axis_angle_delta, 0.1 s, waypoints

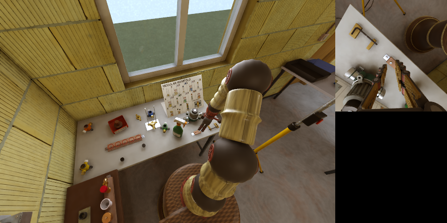R 410 -284 82, 7 5 -100, -69 72 -1, 26. Base. Camera 46 159 942, 57 -23 -79, -38 -93 0

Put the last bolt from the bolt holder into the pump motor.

position: 0.0 0.0 -2.4; rotation: -0.69 -0.72 -0.10 0.3
base: 0.0 0.1 0.0
